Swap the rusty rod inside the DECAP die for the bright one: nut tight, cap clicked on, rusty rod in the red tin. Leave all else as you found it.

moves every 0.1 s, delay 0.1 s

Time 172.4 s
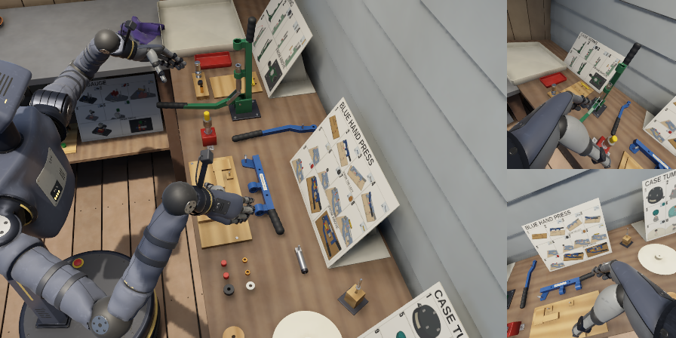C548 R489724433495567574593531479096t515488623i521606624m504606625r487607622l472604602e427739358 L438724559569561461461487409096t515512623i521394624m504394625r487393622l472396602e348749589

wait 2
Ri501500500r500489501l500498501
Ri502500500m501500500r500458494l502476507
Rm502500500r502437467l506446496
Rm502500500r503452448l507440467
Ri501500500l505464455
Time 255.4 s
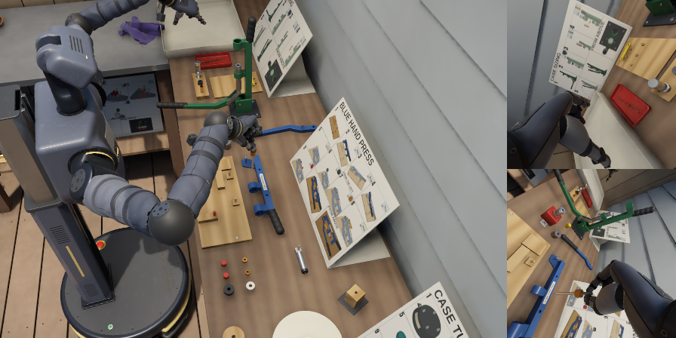C548 R501737492550587500500501600000t515538624i516555625m506544565r490543557l478541552e462691388 L440741660497589545400500494070t515512623i516398625m506457575r490460566l478461559e345724623

R465498548501488500500e514483536
R465499548500488500500t502507498e513483539
R465498548500488500500e512485541
R465498548501488500500e510487543
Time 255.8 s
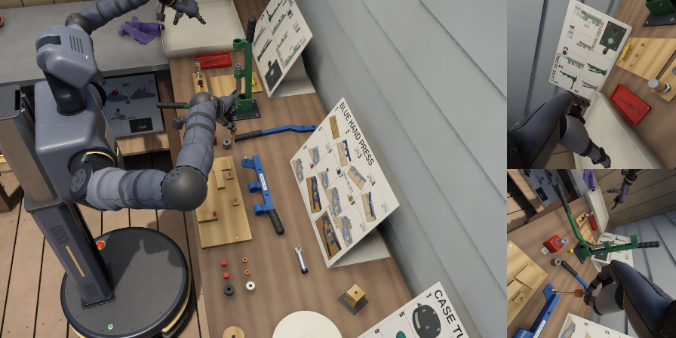C548 R486737513549587508482501598000t515538624i516555625m506544565r490543557l478541552e468683404 L440741660497589545400500494070t515512623i516398625m506457575r490460566l478461559e345724623

R466498547501488500500e508489544
R467498545501488500500e506491544
R470498542500489500500e505494542
R476499533500491500500e503497534
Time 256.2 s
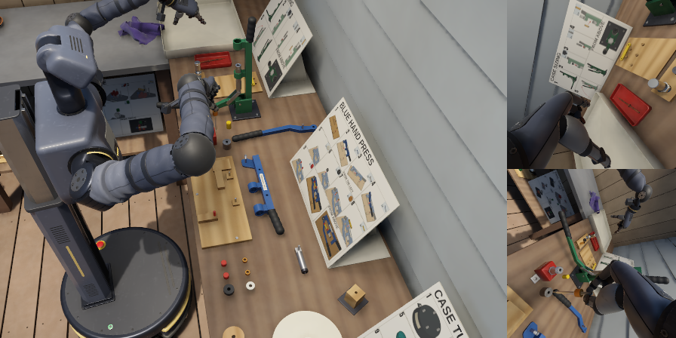C548 R471736533547587517465500594000t516538624i516555625m506544565r490543557l478541552e472678424 L440740660497589545400500494070t515512623i516398625m506457575r490460566l478461559e345724623

R483499523501494501500e501499523
R490499513501497500500t501506499i501495499
R495499507501498500500t500504499i500496499m500500501r500500501l501499501
R498499503m500500502r500499502l501499502
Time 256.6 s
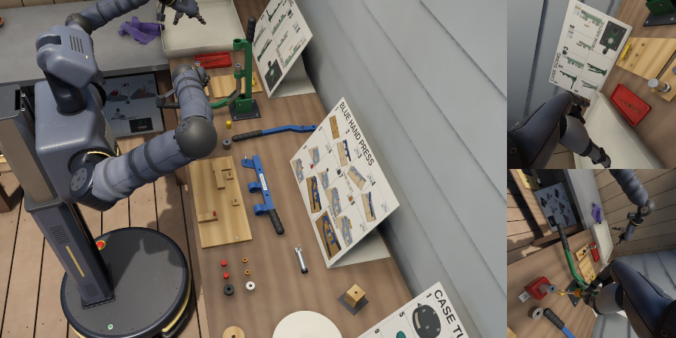C548 R464736543546587521458500591000t516538624i516555626m506544565r490543557l478541552e472677435 L440741660497590545400500494070t515512623i516398625m506457575r490460566l478461559e345724623

R499500501r500499502
Rm500500502
hold
hold
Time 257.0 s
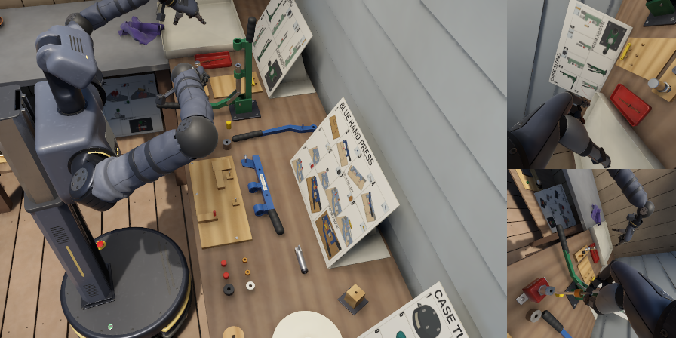C548 R463736543545587522457500590000t515538624i516555626m506544567r490542559l479540554e472677436 L440741660497590545400500494070t515512623i516398625m506457575r490460566l478461559e345724623

R500502502
R499505505
R499509505
R499512502
